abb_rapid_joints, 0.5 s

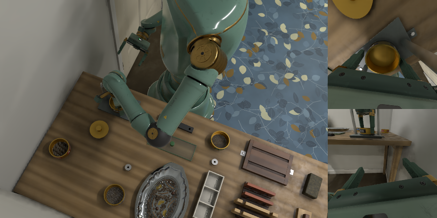R joints -26 13 -8 95 133 -51 53, 291 -110 768, 63 76 -13, 76 -59 26, 110. L joints 61 40 -83 112 -153 102 45, 389 159 835, 0 0 -100, 8 -100 0, 98. Torso joints 353. Base. Camera 388 727 2083, -14 -37 -92, -97 23 6
T_ROB_R: MoveAbsJ [-26.1,13.1,-8.2,95.0,132.8,-50.6,52.6], vmax, fine, tool0;
T_ROB_R: g_MoveTo 110.0;
T_ROB_L: MoveAbsJ [60.8,40.4,-83.5,111.8,-152.6,101.5,44.7], vmax, fine, tool0;
T_ROB_L: g_MoveTo 98.4;
Set_torso [352.8];
Set_base [0.0,0.0,0.0];

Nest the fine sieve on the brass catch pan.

T_ROB_R: MoveAbsJ [-26.1,13.1,-8.2,95.0,132.7,-50.6,52.6], vmax, fine, tool0;
T_ROB_L: MoveAbsJ [66.4,47.8,-81.0,118.1,-148.1,105.5,41.1], vmax, fine, tool0;
